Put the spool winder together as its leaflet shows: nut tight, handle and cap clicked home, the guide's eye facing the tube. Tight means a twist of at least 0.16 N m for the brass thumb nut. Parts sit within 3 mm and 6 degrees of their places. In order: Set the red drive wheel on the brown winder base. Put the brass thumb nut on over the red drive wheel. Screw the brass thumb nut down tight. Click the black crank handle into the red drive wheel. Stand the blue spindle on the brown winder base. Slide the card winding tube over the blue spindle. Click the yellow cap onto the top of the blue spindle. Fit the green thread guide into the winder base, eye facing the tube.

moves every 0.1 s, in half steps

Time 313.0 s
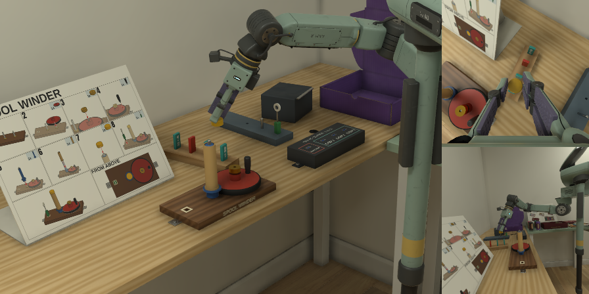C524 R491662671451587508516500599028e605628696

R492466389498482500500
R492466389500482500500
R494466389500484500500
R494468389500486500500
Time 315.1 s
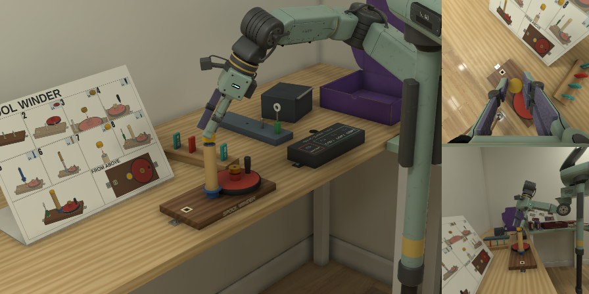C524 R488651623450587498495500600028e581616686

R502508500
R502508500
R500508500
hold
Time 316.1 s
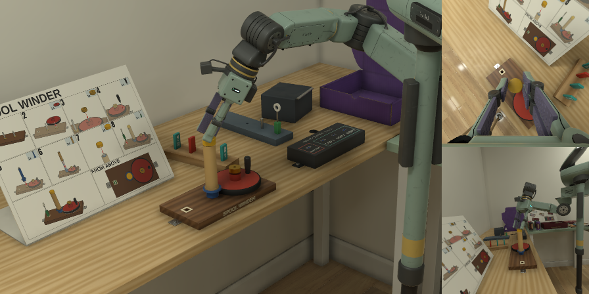C524 R488653622450587498495500600028e581617686

R498510500
R498512500
R498514500
R498514500
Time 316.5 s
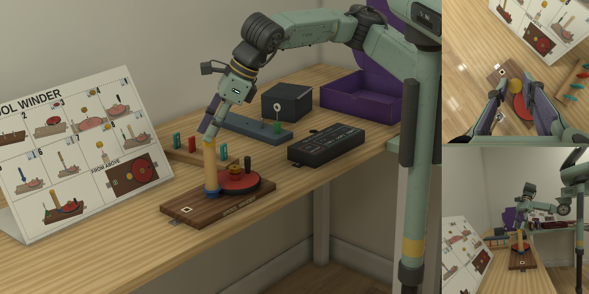C524 R488653622450586498495500600028e581617687

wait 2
R500510502
R500504502
R500498500
R500494500
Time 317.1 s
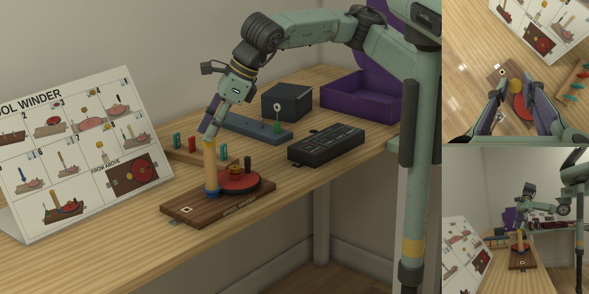C524 R488653622450587497495500600028e581617687

hold
hold
R502498500
hold
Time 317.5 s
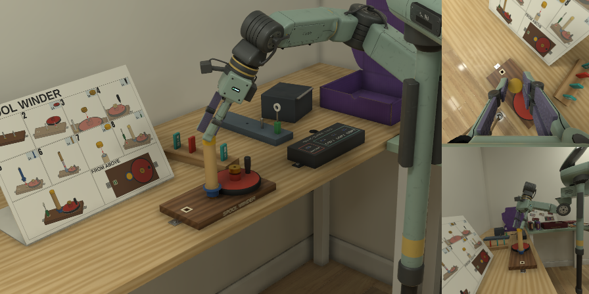C524 R488653622450587498495500600028e581617686

hold
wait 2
R500504500
R500508500500500500518
hold
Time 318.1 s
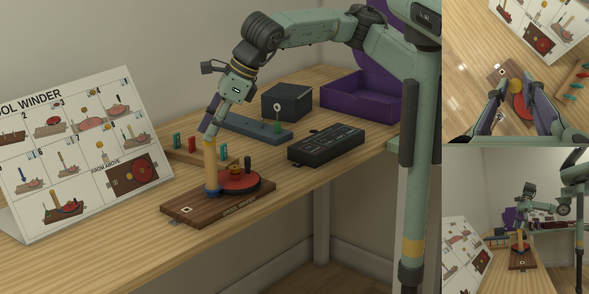C524 R488653622450587498495500600029e581617687

hold
hold
hold
hold
hold
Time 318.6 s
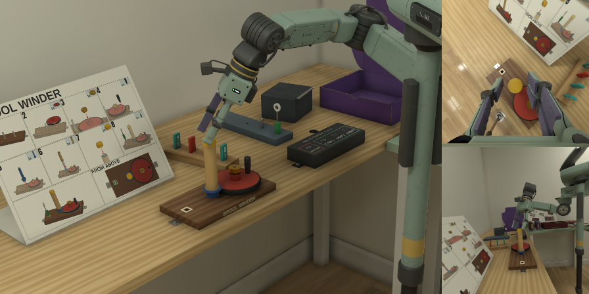C524 R488654622450587498495500600046e581617687

R508494505
R517488514
R529488533
R541494552500504500494
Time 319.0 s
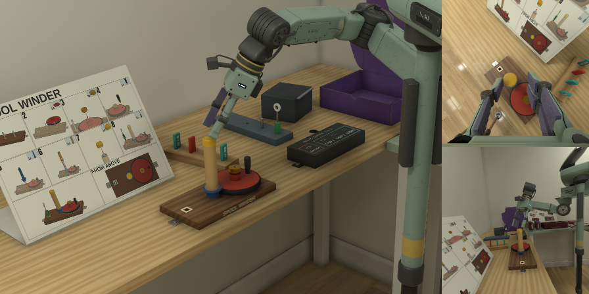C524 R492652627450587498495500600046e585617688

R554502573500512500500
R559510582500518502500
R560516590499524506500
R560518592499530506500e598526523
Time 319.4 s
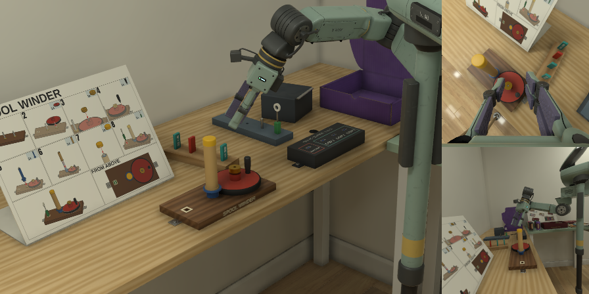C524 R504654644447585505509500600040e604620695

R560522594501534506500
R558524594501536506500
R556526594503536506500
R554526589503536506500
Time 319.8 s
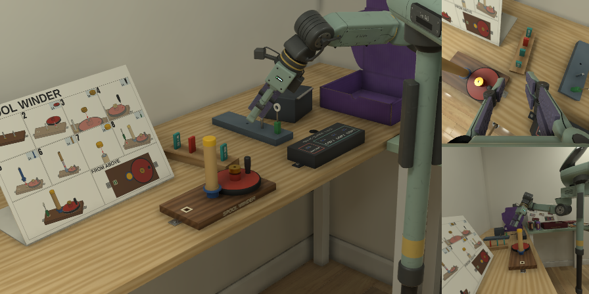C524 R516659663446582519534500594040e624625697

R554528589504538504500
R554528589504538504500
R554530589504536504500
R554532589504534504500
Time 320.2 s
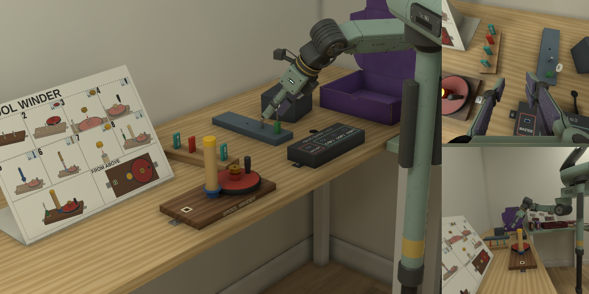C524 R528665682450579535557500582040e639629695

R554534591504532504500
R548532587504528504500
R539532574504520502500
R527528559502514500500
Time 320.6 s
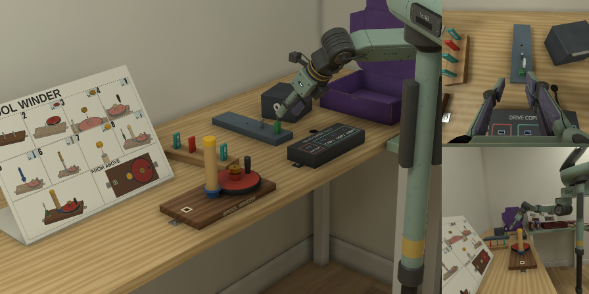C524 R537671698455577544571500571040e651634692

R513520535
R503512516
R499506506
hold
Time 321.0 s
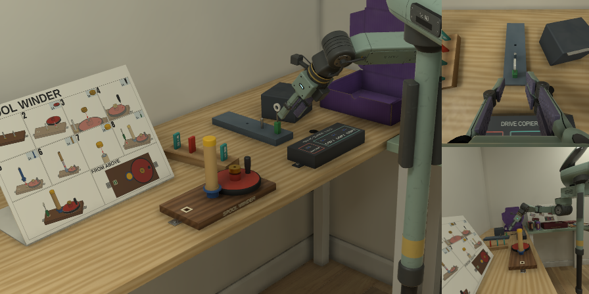C524 R538674702456578545572500570040e653636691

hold
hold
R496504502
R491510505500502500500
R487520509
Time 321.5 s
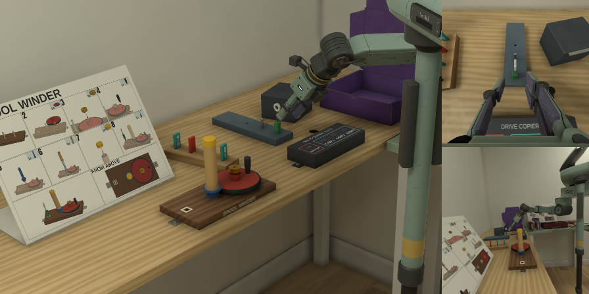C524 R537675703456577546572500569040e652636691

R485526513
R480534518
R478538522
R480534520
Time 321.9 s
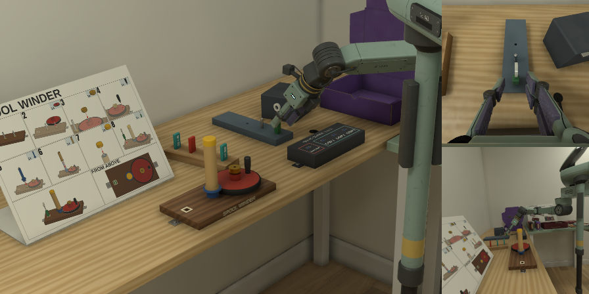C524 R533682706456578546572500569040e649640693

R484526517500500500468
R491518511
R493512505
hold
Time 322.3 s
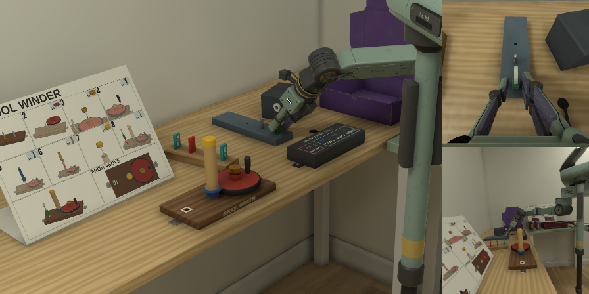C524 R531686709457578546572500569022e647642693

hold
hold
hold
R500486500
